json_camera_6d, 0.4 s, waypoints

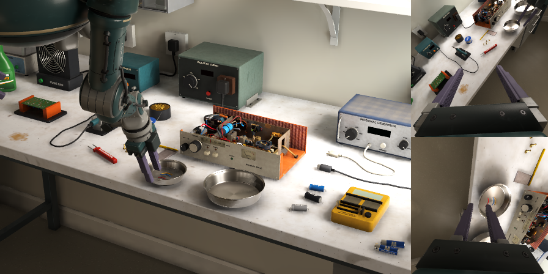R -130 86 1699, 18 69 70, 41 -70 59, 30. L -530 -135 1768, 74 42 53, 21 60 -77, 80. Camera 858, 0 -90 -43
{"right": {"position": [-0.130, 0.086, 1.699], "rotation": [-0.895, -0.181, 0.407, 0.408, -0.698, 0.588], "gripper": 0.030}, "left": {"position": [-0.530, -0.135, 1.768], "rotation": [0.642, -0.679, -0.355, 0.211, 0.602, -0.770], "gripper": 0.080}}

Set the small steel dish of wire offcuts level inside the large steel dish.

{"right": {"position": [-0.126, 0.103, 1.716], "rotation": [-0.897, -0.177, 0.406, 0.405, -0.697, 0.591], "gripper": 0.000}, "left": {"position": [-0.530, -0.135, 1.768], "rotation": [0.642, -0.679, -0.355, 0.211, 0.602, -0.771], "gripper": 0.080}}
